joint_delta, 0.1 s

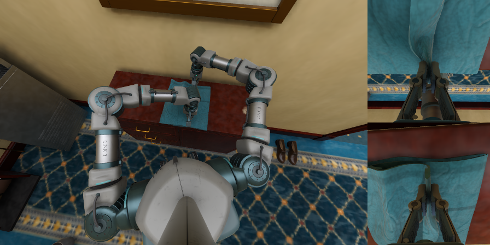R joints 107 35 -111 76 -77 80 -116, 599 -244 905, 0 -1 -100, -44 -90 1, 5. L joints 112 -6 -106 94 107 -72 68, 375 -138 907, -1 0 -100, -44 -90 0, 5. Torso joints 300. Base. Head -16 68. Camera 94 -19 1578, 36 -10 -93, -28 -96 0

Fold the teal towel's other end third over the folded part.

R488522492520488481498495 L491473483488494522512495 B500500500
